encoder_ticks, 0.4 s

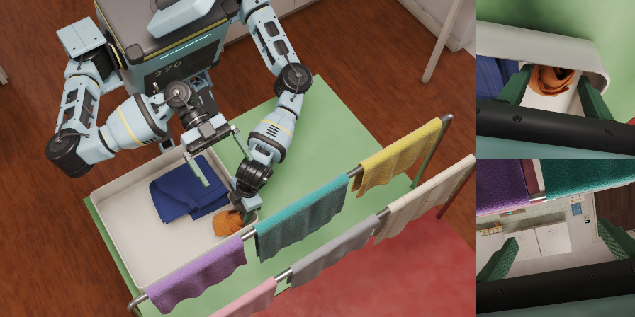R joints 122 34 -74 113 33 -86 -109, 606 -124 1271, 96 2 -26, -2 100 -2, 110. L joints 95 1 -83 62 78 -77 146, 544 -68 854, -1 -21 -98, 100 -7 1, 64. Torso joints 443. Base. Camera 1142 -367 2372, -43 22 -87, 52 85 -4
3431,2436,1207,3338,2424,1066,810,110,3128,2060,1099,2758,2935,1171,3709,64,443,0,0,2048

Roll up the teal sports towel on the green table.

3431,2436,1207,3338,2424,1065,810,109,3155,2096,1137,2817,2957,1134,3724,64,443,0,0,2048
